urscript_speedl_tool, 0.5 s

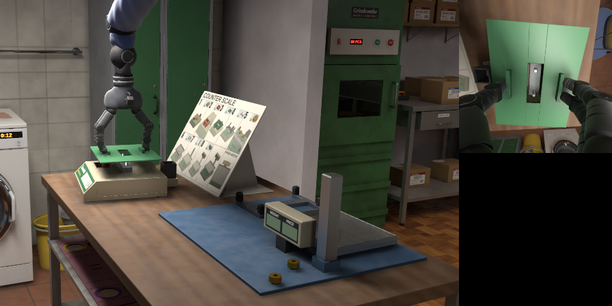R -303 358 1721, 0 100 0, -94 0 -35, 105, tips 0 -66 177, 15 61 178, -15 61 178. Base. Camera 493, 1 21 98, 100 -3 0

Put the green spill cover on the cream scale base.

speedl(in_tool([-0.001, 0.000, 0.021, 0.00, 0.00, 0.02]), a=5)
rq_move(105)
set_thumb([0.000, 0.000, 0.000])
set_index([0.000, 0.000, 0.000])
set_middle([0.000, 0.000, 0.000])
set_base([0.000, 0.000, 0.000])
